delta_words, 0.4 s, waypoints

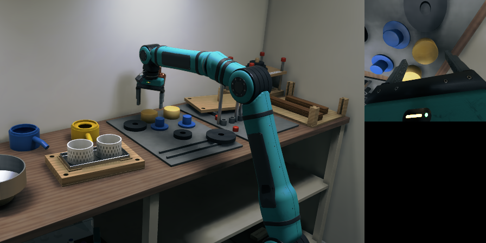R -106 660 1901, 0 100 0, -95 0 31, 95. Base. Camera 749, 2 36 93, 100 -6 0

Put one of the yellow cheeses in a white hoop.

R down 30
